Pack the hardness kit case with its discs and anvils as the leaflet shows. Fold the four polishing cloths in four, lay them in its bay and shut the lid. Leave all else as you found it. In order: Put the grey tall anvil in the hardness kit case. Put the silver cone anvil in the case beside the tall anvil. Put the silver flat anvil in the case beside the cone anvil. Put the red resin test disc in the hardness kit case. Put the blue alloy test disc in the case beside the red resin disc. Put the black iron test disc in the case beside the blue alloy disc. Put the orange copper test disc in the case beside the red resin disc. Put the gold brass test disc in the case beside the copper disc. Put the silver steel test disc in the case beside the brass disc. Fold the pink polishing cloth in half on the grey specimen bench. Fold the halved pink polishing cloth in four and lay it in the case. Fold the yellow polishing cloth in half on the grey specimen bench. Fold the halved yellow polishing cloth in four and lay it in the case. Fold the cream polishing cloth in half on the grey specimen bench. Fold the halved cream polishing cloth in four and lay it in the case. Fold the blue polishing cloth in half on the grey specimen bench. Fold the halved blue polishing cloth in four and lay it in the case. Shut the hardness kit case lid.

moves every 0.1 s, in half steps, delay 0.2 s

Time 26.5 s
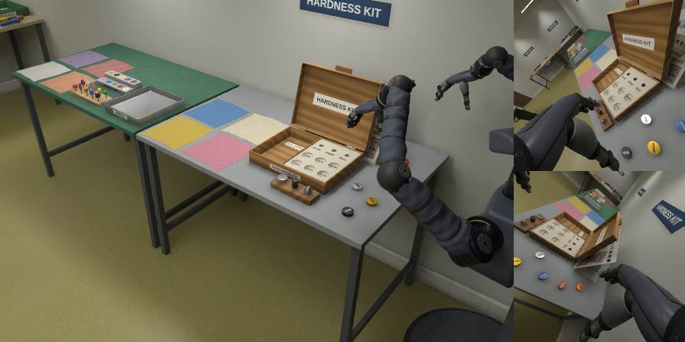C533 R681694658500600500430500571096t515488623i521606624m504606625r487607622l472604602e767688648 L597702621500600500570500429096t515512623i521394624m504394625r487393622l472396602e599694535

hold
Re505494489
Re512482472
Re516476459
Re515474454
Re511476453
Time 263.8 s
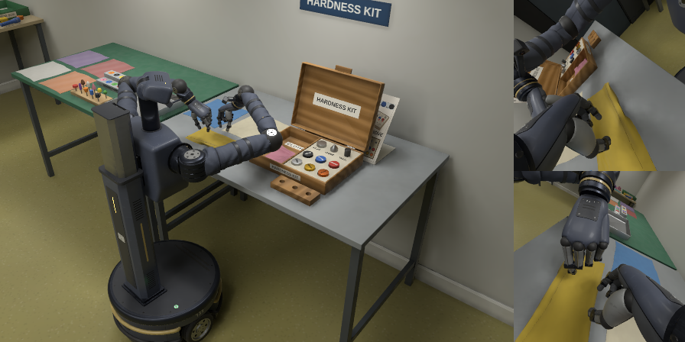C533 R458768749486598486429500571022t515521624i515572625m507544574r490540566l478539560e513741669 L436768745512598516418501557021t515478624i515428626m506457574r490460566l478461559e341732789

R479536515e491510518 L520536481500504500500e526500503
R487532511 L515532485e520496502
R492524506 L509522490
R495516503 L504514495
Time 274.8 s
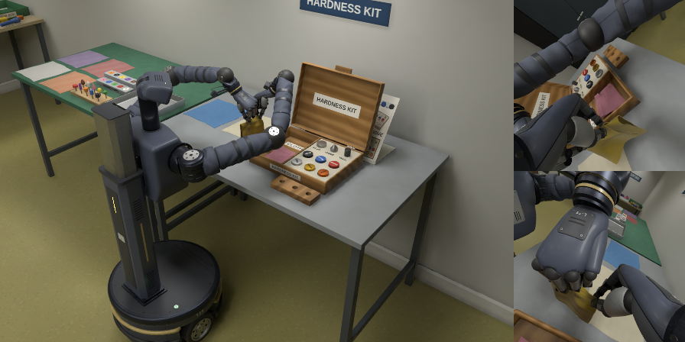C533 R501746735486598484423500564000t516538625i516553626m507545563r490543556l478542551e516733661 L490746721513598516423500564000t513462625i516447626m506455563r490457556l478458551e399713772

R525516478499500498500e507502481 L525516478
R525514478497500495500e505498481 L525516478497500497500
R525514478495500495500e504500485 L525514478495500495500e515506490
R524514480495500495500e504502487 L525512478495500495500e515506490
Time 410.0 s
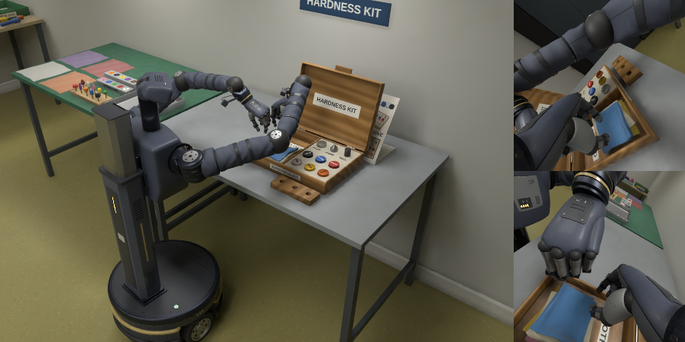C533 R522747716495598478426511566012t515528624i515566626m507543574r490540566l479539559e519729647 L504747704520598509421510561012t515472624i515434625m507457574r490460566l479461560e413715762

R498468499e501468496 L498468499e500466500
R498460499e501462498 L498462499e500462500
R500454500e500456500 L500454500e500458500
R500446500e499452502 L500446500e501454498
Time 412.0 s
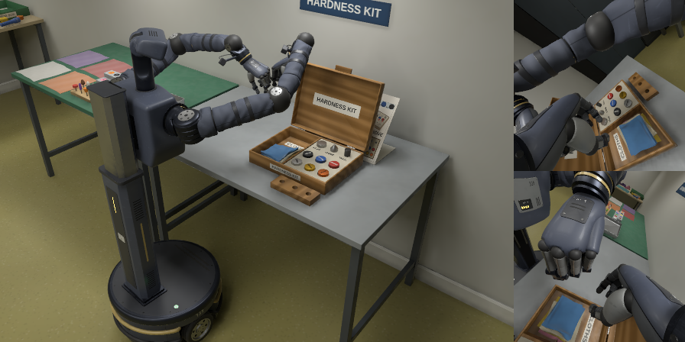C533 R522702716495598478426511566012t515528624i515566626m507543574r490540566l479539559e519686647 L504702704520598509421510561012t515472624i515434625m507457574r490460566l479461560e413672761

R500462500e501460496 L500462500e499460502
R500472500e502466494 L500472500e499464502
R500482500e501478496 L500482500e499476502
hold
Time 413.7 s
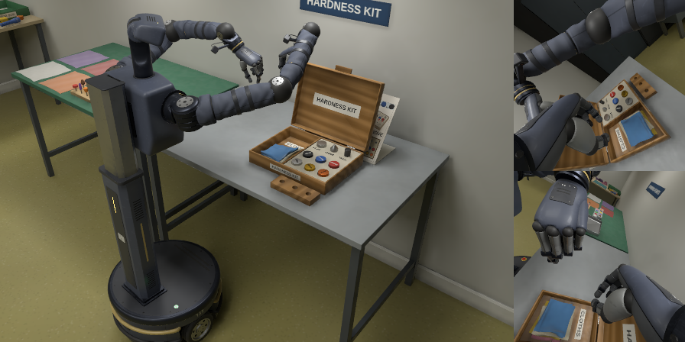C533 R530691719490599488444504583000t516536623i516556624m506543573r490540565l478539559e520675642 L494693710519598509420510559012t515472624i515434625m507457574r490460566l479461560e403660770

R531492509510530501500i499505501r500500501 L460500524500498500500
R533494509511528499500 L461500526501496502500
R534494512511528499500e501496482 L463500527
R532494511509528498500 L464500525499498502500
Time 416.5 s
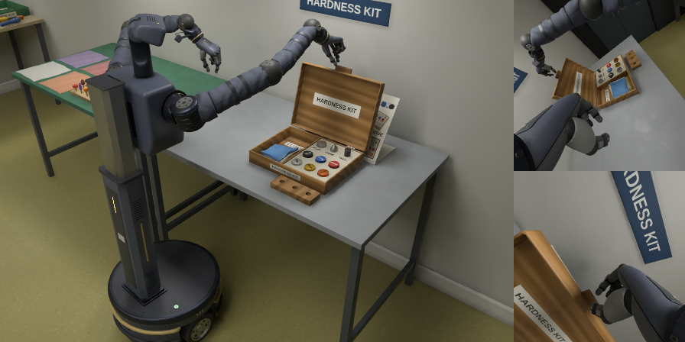C533 R585687747543590491548485586006t515532624i515561625m506543575r490540566l478539559e511668666 L449695745506599510408501538012t515472624i515434625m507457574r490460566l479461560e356665787

R506500502499500498500
R501500498
hold
hold
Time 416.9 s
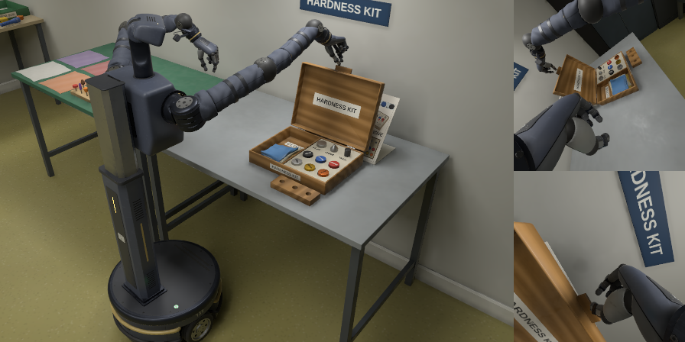C533 R589687749546588490547486587006t515532624i515561625m506543575r490540566l478539559e507669674 L447695747504599510407500536012t515472624i515434625m507457574r490460566l479461560e354665787

hold
hold
R499498502
hold
hold
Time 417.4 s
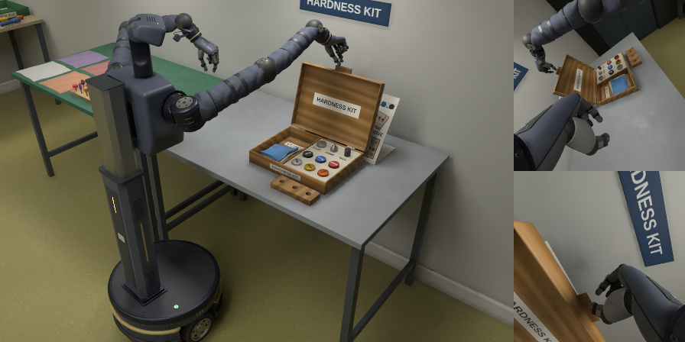C533 R589687749546588490547486587006t515532624i515561625m506543575r490540566l478539559e507669674 L447695747504599510407500536012t515472624i515434625m507457574r490460566l479461560e354665787

hold
R500502500
R500504500
R501506498
R501508498498502501500
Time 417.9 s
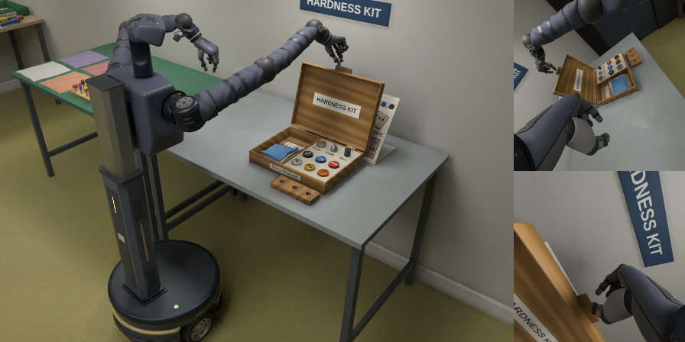C533 R589687749546588490547486587006t515532624i515561625m506543575r490540566l478539559e507669674 L447695747504599510407500536012t515472624i515434625m507457574r490460566l479461560e354665787

R501510498
R498512499498500501500
R501512498498502501500
R501512498498502501500
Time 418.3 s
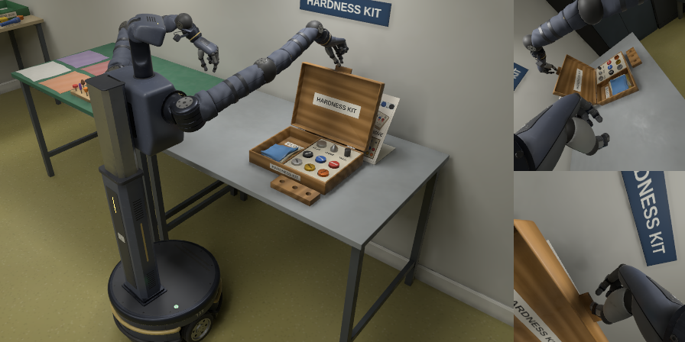C533 R589689749546588488548487587006t515532624i515561625m506543575r490540566l478539559e507669675 L447695747504599510407500536012t515472624i515434625m507457574r490460566l479461560e354665787

R499510498498502501500
R499510498
R499506498498500501500
R501504498
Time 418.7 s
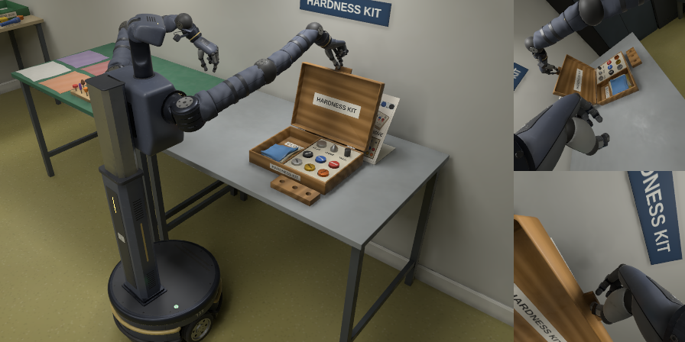C533 R589692748544588486549489587006t515532624i515561625m506543575r490540566l478539559e507670675 L447695747504599510407500536012t515472624i515434625m507457574r490460566l479461560e354665787

hold
hold
hold
R497498495500502500500
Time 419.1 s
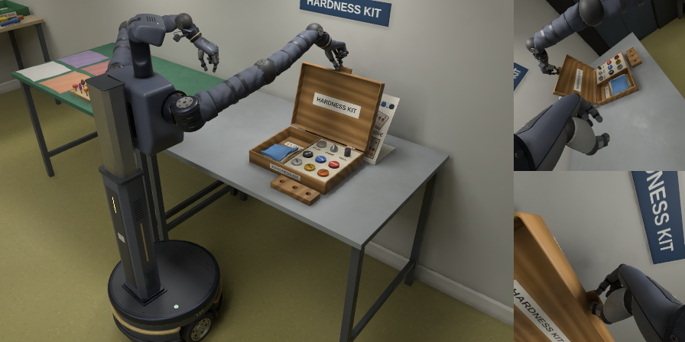C533 R588693748544589485549490587006t515532624i515561625m506543575r490540566l478539559e507671675 L447695747504599510407500536012t515472624i515434625m507457574r490460566l479461560e354665787

R494496492499504502500
R493496488501504502500
R491496489501504502500
R490494485501504502500
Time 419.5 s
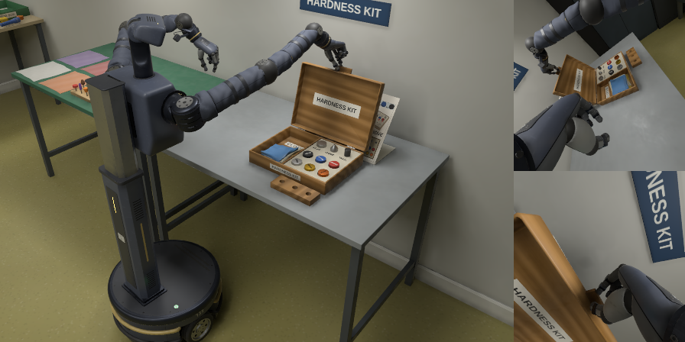C533 R588692747543589484551491586007t515532624i515562625m506543575r490540566l478539559e507670674 L447695747504599510407500536012t515472624i515434625m507457574r490460566l479461560e354665787

R486492484504504501500e516486459
R485492481504504501500
R485494479503504503500i500498500
R485492479505502504500
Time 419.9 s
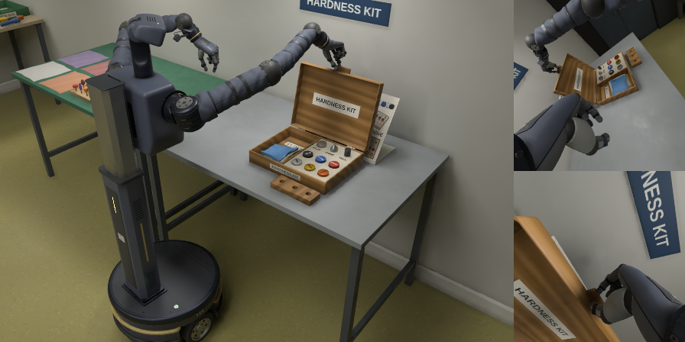C533 R585691744542590485553489584007t515532624i515563626m506543575r490540566l478539559e511669666 L447695747504599510407500536012t515472624i515434625m507457574r490460566l479461560e354665787

R485494479506502502500
R483494479506504502500
R484494477506504502500i500497499
R483494479506502502500
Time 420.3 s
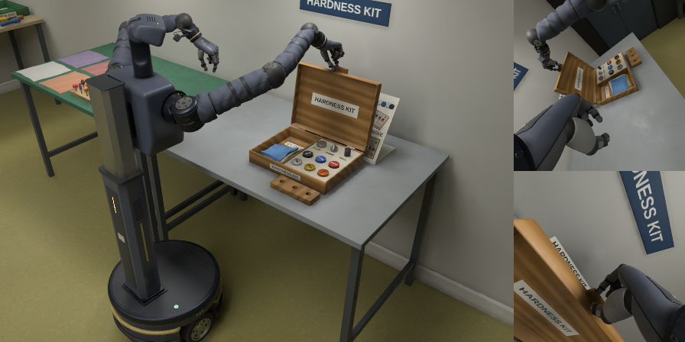C533 R582690740540591487555487582007t515531624i515563626m506543575r490540566l478539559e514667657 L447695747504599510407500536012t515472624i515434625m507457574r490460566l479461560e354665787

R483496479506502502500
R483496479506502502500
R483496479506502502500
R485498481506502502500i500499500
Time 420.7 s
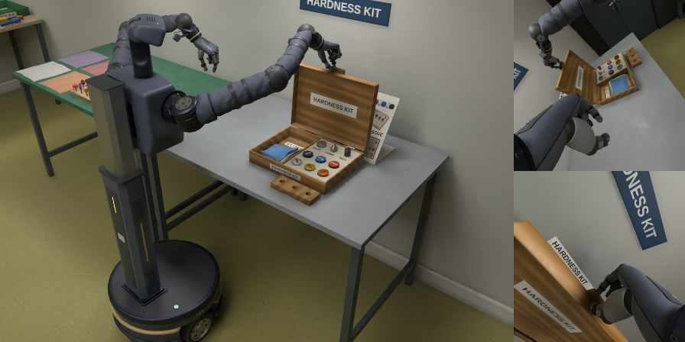C533 R578689735539592491557484581006t515531624i515562625m506543575r490540566l478539559e516667649 L447695747504599510407500536012t515472624i515434625m507457574r490460566l479461560e354665787

R486498484504502501500
R488498484504502501500
R490498485504502501500
R491500489504500501500e501494482
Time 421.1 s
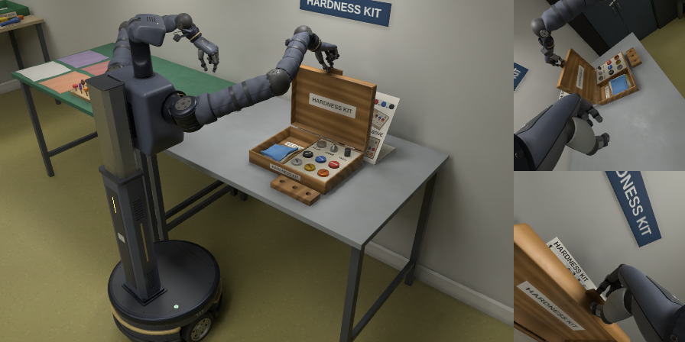C533 R575688731538592494558481579006t515531624i515562626m506543575r490540566l478539559e518667642 L447695747504599510407500536012t515472624i515434625m507457574r490460566l479461560e354665787

R493500490
hold
Ri500500499
hold
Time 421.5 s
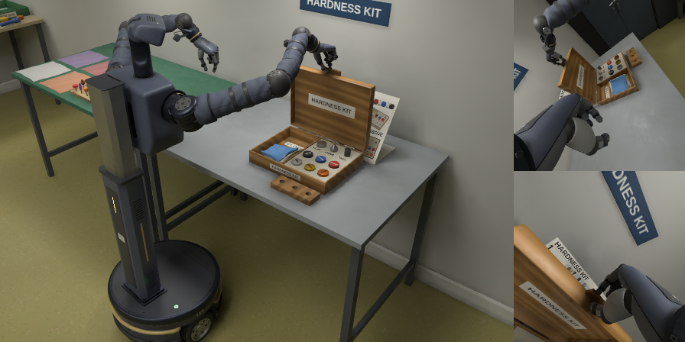C533 R573688729538593496559480578006t515531624i515561625m506543575r490540566l478539559e518667637 L447695747504599510407500536012t515472624i515434625m507457574r490460566l479461560e354665787

hold
R495500495502502501500i500501501
R492500491504502501500
R491498489
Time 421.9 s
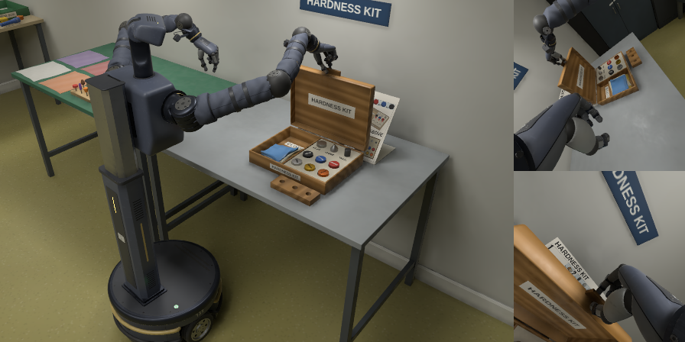C533 R573689729538593496559480578006t515531624i515561625m506543575r490540566l478539559e518667637 L447695747504599510407500536012t515472624i515434625m507457574r490460566l479461560e354665787

R491498487504500501500
R490500485504500501500
R488500484504500501500
R486500484506502500500
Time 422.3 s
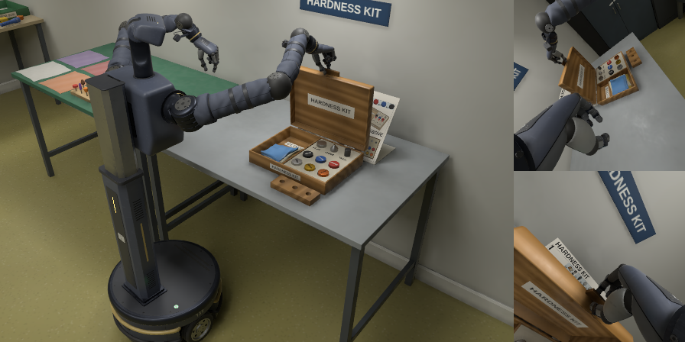C533 R572688726537593498560478577007t515531624i515563626m506543575r490540566l478539559e518667634 L447695747504599510407500536012t515472624i515434625m507457574r490460566l479461560e354665787

R485500481506502500500
R485502481506500502500i499499499
R485502481506500502500i500499499
R483502479506500502500
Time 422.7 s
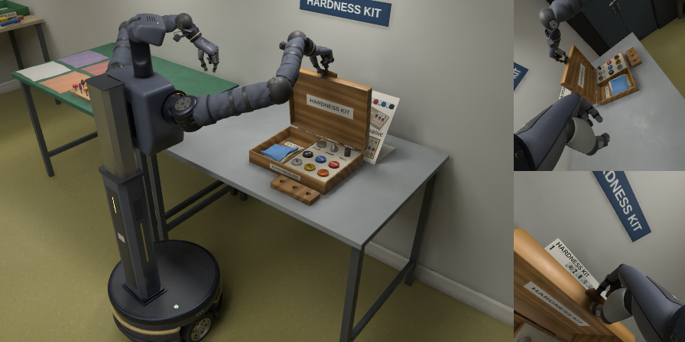C533 R569689723537593502560475576007t515531624i515563626m506543575r490540566l478539559e519669628 L447695747504599510407500536012t515472624i515434625m507457574r490460566l479461560e354665787

R481502478508500502500
R481504478508500502500i500501501
R484506477506500500500
R482506476506500500500
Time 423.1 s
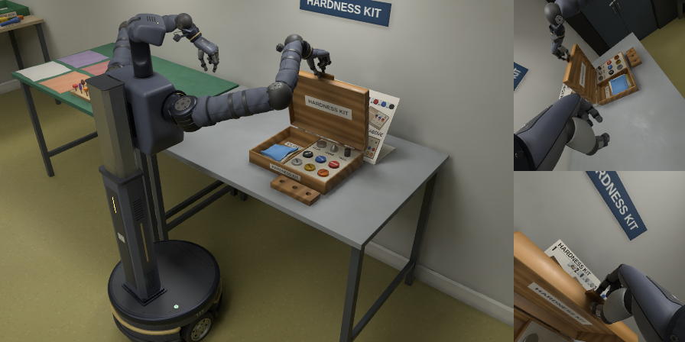C533 R564689718536593507561471574006t515531624i516562625m506543575r490540566l478539559e518671619 L447695747504599510407500536012t515472624i515434625m507457574r490460566l479461560e354665787

R479506477508500502500
R480506476508498502500
R482508474508498500500
R482510474508500500500
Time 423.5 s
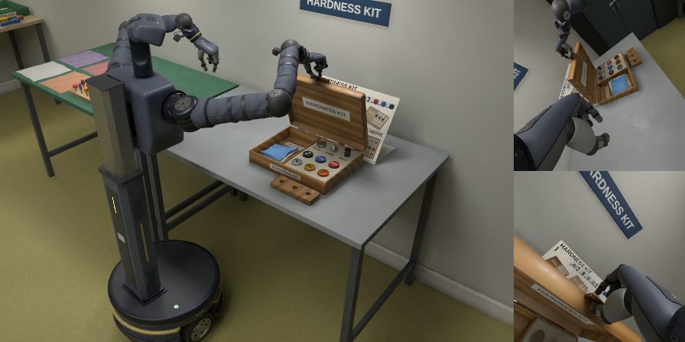C533 R561691713535593512561468573007t515531624i516563626m506543575r490540566l478539559e518674613 L447695747504599510407500536012t515472624i515434625m507457574r490460566l479461560e354665787

R480510476508500502500
R480510476508498502500e488512461
R480512476508498500500e486512461
R480512476508498500500
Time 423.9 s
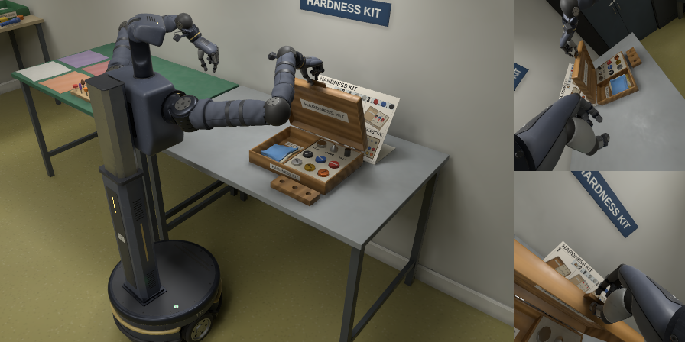C533 R557693708535592518560464571007t515531624i516563626m506543575r490540566l478539559e516677605 L447695747504599510407500536012t515472624i515434625m507457574r490460566l479461560e354665787

R482512476508498500500
R481514478508496500500t501501500
R481514478508496500500
R482514476508498500500t501502500
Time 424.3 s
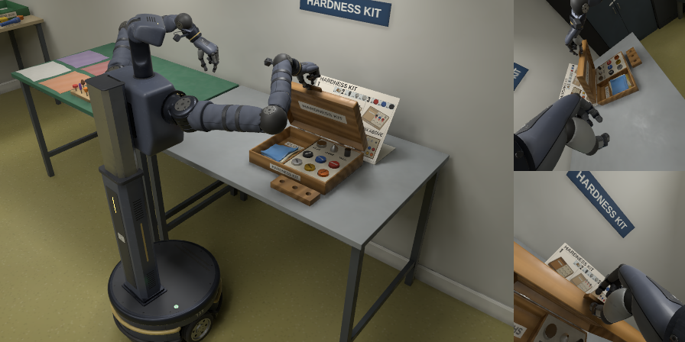C533 R552695703534591524559459570008t515531625i516563626m506543575r490540566l478539559e513681597 L447695747504599510407500536012t515472624i515434625m507457574r490460566l479461560e354665787

R482514476508498500500
R483514479508498500500
R485514481508496500500t500502499
R485516481508496500500
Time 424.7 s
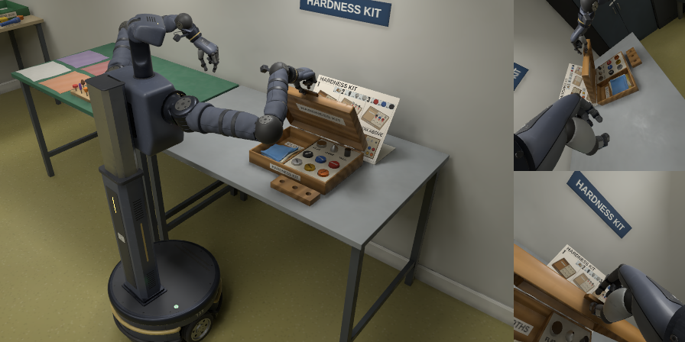C533 R548698698534589531558455568007t515531625i516563626m506543575r490540566l478539559e510686589 L447695747504599510407500536012t515472624i515434625m507457574r490460566l479461560e354665787

R483516480506496500500t500502499
R485516481506498500500
R487514482506498500500
R486516484506496500500t500503500
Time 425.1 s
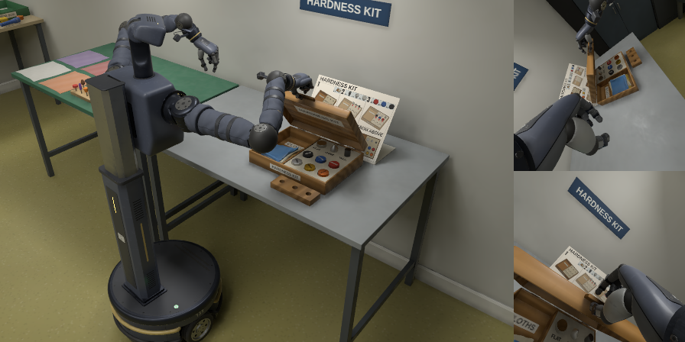C533 R545702694533587537556451567007t515531624i516563626m506543575r490540566l478539559e505690582 L447695747504599510407500536012t515472624i515434625m507457574r490460566l479461560e354665787

R488516484506496500500
R488514484506496500500
R487514486
R489514488504498499500
